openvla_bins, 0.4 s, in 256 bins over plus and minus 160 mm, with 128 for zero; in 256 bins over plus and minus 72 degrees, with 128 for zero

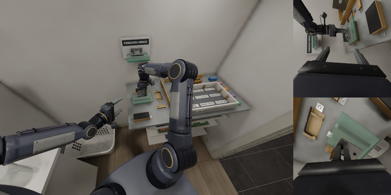R -16 -47 816, 0 67 75, -69 54 -48, 8. L -166 47 606, 45 -44 78, -14 83 55, 80. Base. Head -29 48. Camera 654, 0 -67 -74

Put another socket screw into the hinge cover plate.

128 128 128 128 130 130 52 128 128 128 128 128 128 185 128 128 128 128 128
